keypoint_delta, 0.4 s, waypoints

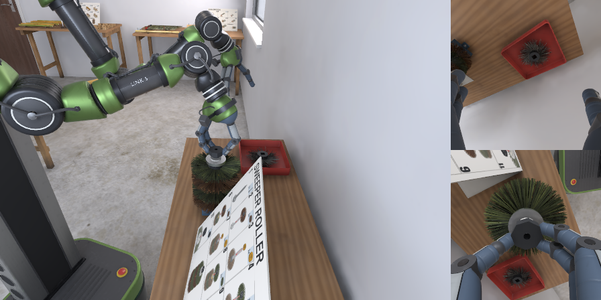R -10 386 608, -4 100 0, -92 -3 39, 27, tips 0 -22 145, 12 25 146, -12 20 146. L 60 328 908, 29 93 -24, 63 0 78, 126, tips 0 84 140, 12 -83 141, -12 -83 141. Base. Camera 601, 2 54 84, 100 -3 0

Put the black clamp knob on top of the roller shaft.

R500501493466500491543501518t500515495i500482494m500491498 L500500500t500500500i500500500m500500500 B500500500
